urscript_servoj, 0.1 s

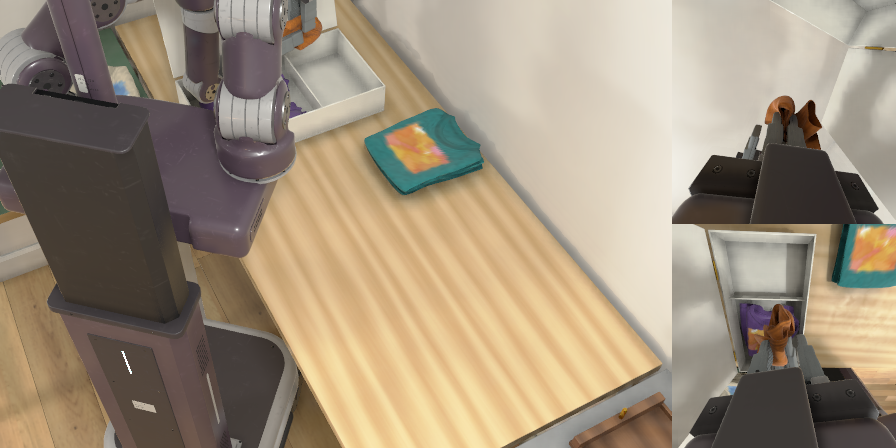R joints -6 18 32 80 0 50 43, 480 -146 268, 0 0 -100, -60 -80 0, 37. L joints -39 53 27 105 3 -95 -170, 473 -132 227, 81 -59 0, 58 79 -18, 9. Torso joints 773. Base. Camera -839 -555 1313, 61 16 -78, 25 -97 0
servoj([-0.1035, 0.3096, 0.5667, 1.4006, -0.0018, 0.8656, 0.7432]) # right
rq_move(155) # right
servoj([-0.6826, 0.9319, 0.4781, 1.8283, 0.0480, -1.6653, -2.9608]) # left
rq_move(231) # left
set_torso([0.773])
set_base([0.000, 0.000, 0.0000])

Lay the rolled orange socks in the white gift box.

servoj([-0.1036, 0.3112, 0.5708, 1.4027, -0.0023, 0.8586, 0.7436]) # right
rq_move(164) # right
servoj([-0.6824, 0.9317, 0.4776, 1.8278, 0.0494, -1.6662, -2.9628]) # left
rq_move(242) # left
set_base([0.000, 0.000, 0.0003])
